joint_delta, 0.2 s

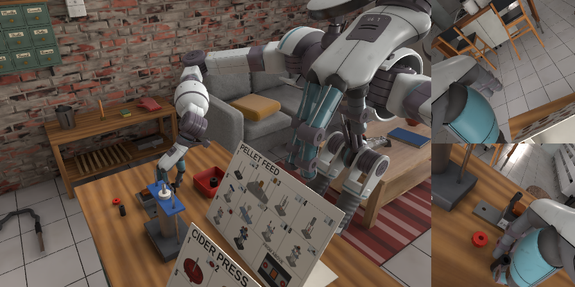R joints 99 55 -96 119 -143 65 -105, 679 -172 36, 1 1 -100, 100 5 1, 10, tips 21 42 153, 34 72 155, 9 72 155. L joints 122 67 -53 92 73 -103 28, 679 524 576, 0 0 -100, -98 -19 0, 119, tips 21 14 152, 30 -130 154, 6 -130 154. Torso joints 477. Base. Camera 989 773 793, -40 -76 -51, -87 48 -3

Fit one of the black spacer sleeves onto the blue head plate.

R509503506507513508494490t501511497i499493498m500497498 B500500500
